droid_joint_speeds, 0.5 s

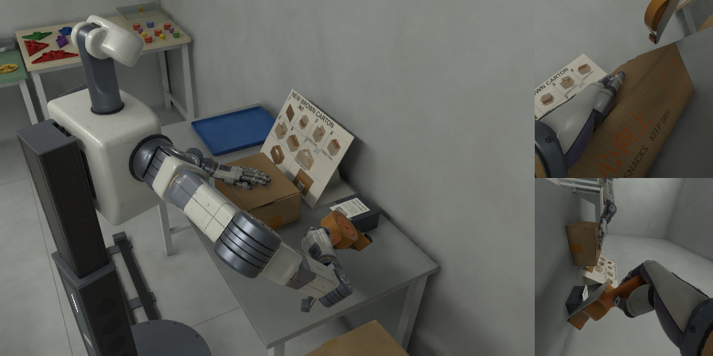R joints 50 105 -99 100 24 64 -17, 371 -459 229, 87 25 -43, -8 93 37, 15, tips 21 31 124, 20 61 126, 7 59 125, -10 43 56, -22 42 51. L joints 8 24 -38 106 41 -34 -16, 475 -3 67, 26 -37 -89, -58 67 -45, 30, tips 56 -104 74, 27 -143 97, 4 -153 102, -18 -145 97, -40 -123 85. Torso joints 744. Base. Camera -411 -1052 1154, 56 58 -59, 73 -69 0

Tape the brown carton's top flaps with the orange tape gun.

[-0.08, -0.14, 0.03, -0.31, 0.01, 0.57, 0.59, 1.00, -0.005, -0.003, 0.001, -0.002, -0.004, -0.004, 0.000, 0.002, 0.002, 0.000, 0.000, 0.000, 0.000, 0.000, 0.000, 0.00, 0.00, 0.00, 0.00, 0.00, 0.00, 0.00, 0.72, 0.000, 0.000, 0.000, -0.002, 0.000, 0.000, 0.000, 0.000, 0.000, -0.001, -0.002, -0.002, 0.000, 0.000, 0.000, 0.000, 0.000, 0.000, 0.000]
